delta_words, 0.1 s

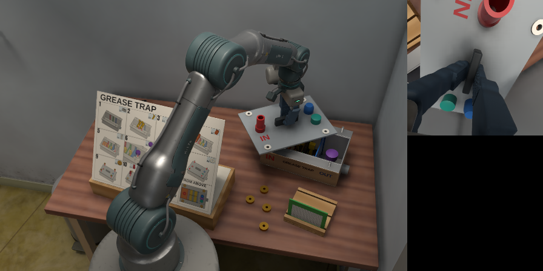R 213 1013 1046, 0 100 0, -29 0 96, 13. Base. Camera 1197, -4 72 69, 100 6 0

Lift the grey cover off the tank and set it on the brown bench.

R left 17 up 2 away 7 ccw 5 close 13
